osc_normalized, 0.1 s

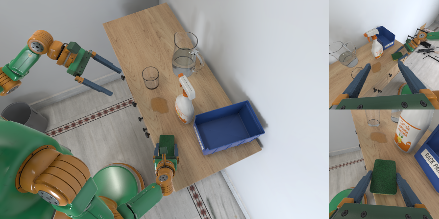R 295 -301 824, 67 23 -71, 33 -94 0, 68. L 382 -79 1098, 10 -77 -63, -99 -13 0, 80. Camera 117 -381 1673, 36 16 -92, 36 -93 -2

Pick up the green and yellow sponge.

[0.000, 0.000, 0.000, 0.000, 0.000, 0.000, 0.05, 0.000, 0.000, 0.000, 0.000, 0.000, 0.000, -1.00]
